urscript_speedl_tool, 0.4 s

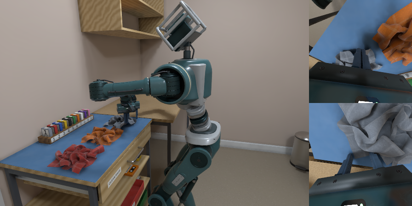R -173 488 1345, 0 100 0, -99 0 -12, 48. L -194 442 1155, -9 97 21, -94 -2 -34, 2. Base. Camera 1303, -1 27 96, 100 2 0

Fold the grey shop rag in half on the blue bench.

speedl(in_tool([0.000, 0.000, 0.014, 0.00, 0.00, 0.00]), a=5) # right
rq_move(144) # right
speedl(in_tool([0.000, 0.000, 0.000, 0.00, 0.00, 0.00]), a=5) # left
rq_move(255) # left
set_base([0.000, 0.000, 0.000])
